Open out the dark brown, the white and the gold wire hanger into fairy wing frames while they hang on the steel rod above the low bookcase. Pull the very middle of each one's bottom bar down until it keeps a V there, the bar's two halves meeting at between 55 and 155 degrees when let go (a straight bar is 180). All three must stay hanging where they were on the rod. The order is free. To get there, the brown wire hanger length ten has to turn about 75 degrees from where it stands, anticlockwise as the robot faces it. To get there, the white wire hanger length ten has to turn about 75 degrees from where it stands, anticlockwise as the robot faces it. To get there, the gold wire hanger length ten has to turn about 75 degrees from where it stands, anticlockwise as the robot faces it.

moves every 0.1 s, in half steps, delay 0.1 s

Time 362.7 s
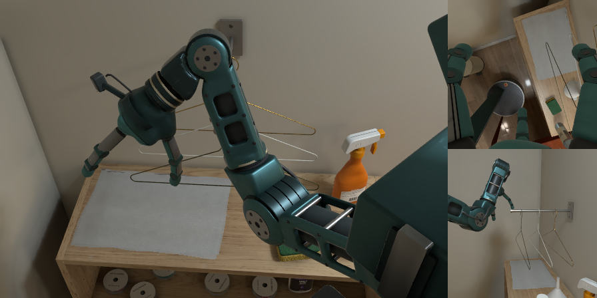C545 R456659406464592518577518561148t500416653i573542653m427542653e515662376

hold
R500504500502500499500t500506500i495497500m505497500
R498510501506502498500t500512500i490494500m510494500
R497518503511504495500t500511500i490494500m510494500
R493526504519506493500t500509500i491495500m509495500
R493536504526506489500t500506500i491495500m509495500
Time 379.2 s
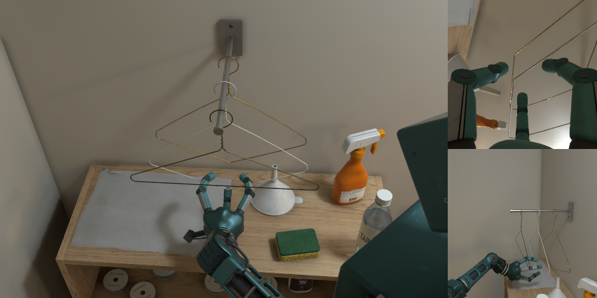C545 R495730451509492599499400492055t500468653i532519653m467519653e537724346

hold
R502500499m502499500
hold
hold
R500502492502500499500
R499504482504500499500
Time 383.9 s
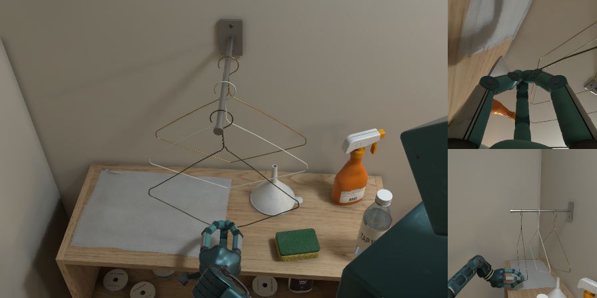C545 R493744430509512599501401512000t500493653i506503651m494503652e540728336

R504480499512500499500t500481500i524514502m476514500
R504472499514500498500t500480502i526515504m474515503
R502470499516500498500t500490501i520512502m480512501
R499470498516500498500i514508501m486508501
R501470498514500498500
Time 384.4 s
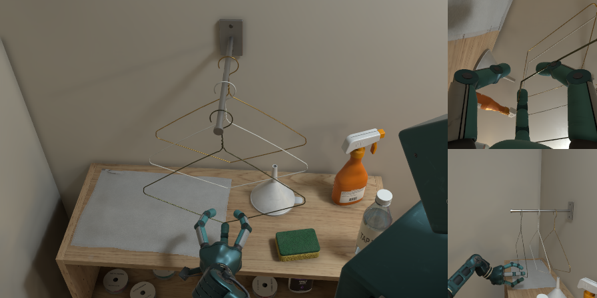C545 R493736430509500600500400500054t500468653i532518652m468519652e541729335

R502472499512502499500i504502501m496502501
R502478499510502499500i500500501m500500501
R500484500508500500500i493496500m507496500
R500492500i491495500m509495500
R500496500m508495500
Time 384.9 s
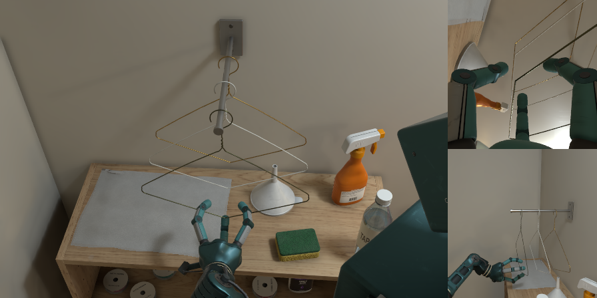C545 R493731430509492599499400492058t500468653i534520653m465520653e541729334

Ri495497500
hold
hold
R498500486t500498500i502501500m498501500
R497502468498500501500t500492500i507504500m493504500
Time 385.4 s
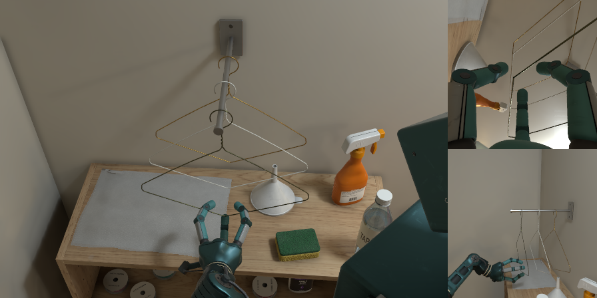C545 R493730429509492599499400492049t500467653i528516653m472516653e542729334

R494502441496500499500t500487500i512507500m489507500
R493500423494500500500t500487500i512507500m488507500
R493498413494500502500
R493496415494502502500
R493494427494502500500
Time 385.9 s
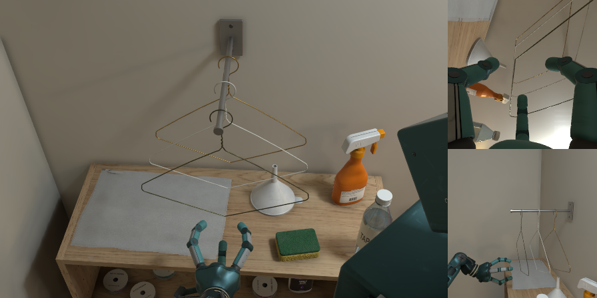C545 R492730410509497600500400497079t500453653i541524653m459524653e545731327

R494494441494500500500
R497496457496500501500
R498496471
R498496486
hold
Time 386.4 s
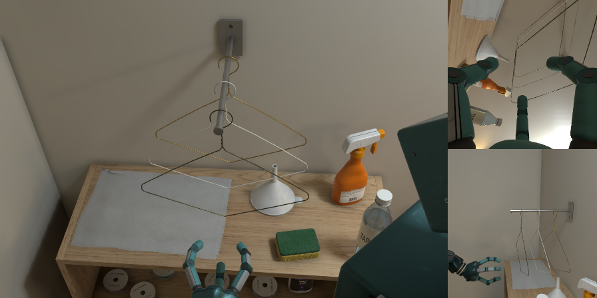C545 R491729400509500600500400500080t500452653i542524653m458524653e546731324

hold
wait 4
R500500500498500501500
hold
hold
hold
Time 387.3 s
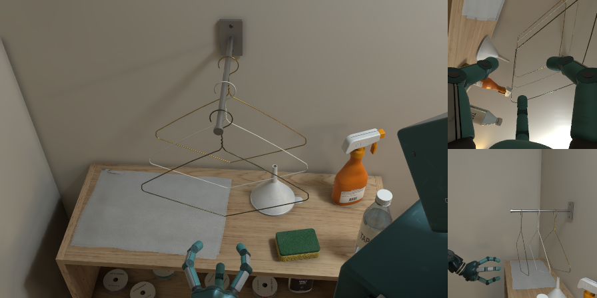C545 R491729400509500600500400500080t500452653i542524653m458524653e545731324

hold
hold
hold
hold
hold
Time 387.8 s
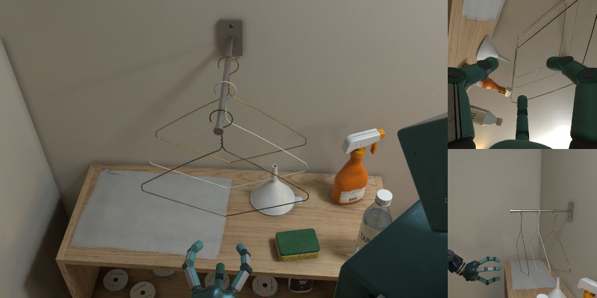C545 R491729400509500600500400500080t500452653i542524653m458524653e545731324

done
